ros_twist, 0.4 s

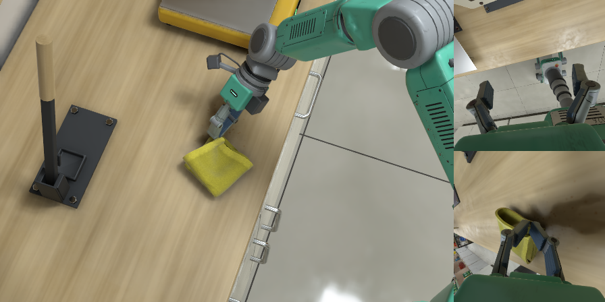R 551 -398 34, 29 58 -76, -34 -68 -65, 3. L 495 187 349, 0 0 -100, 0 -100 0, 116. Base. Camera 321 190 1377, 13 -38 -92, -93 -37 2

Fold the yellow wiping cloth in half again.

right_twist: {linear: {x: 0.021, y: 0.010, z: 0.047}, angular: {x: 0.31, y: 0.50, z: 0.13}}
right_gripper: {position: 0.000}
left_twist: {linear: {x: 0.000, y: 0.000, z: 0.000}, angular: {x: 0.00, y: 0.00, z: 0.00}}
left_gripper: {position: 0.116}
cmd_vel: {linear: {x: 0.000, y: 0.000}, angular: {z: 0.000}}
